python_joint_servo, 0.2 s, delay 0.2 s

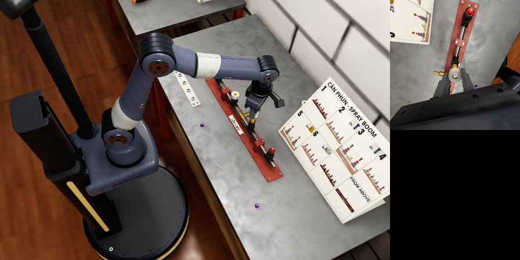R joints 17 33 69 0 78 -139, 535 -142 170, 0 0 -100, -85 -53 0, 29. Torso joints 473. Base. Camera 57 -695 1130, 22 50 -84, 92 -40 0
arm.servo_j([0.292, 0.570, 1.203, 0.002, 1.364, -2.417])
arm.gripper.move(0.029)
torso.move(0.473)
base.move(0.000, 0.000, 0.000)

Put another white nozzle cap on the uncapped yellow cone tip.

arm.servo_j([0.290, 0.578, 1.215, 0.002, 1.344, -2.415])
arm.gripper.move(0.017)
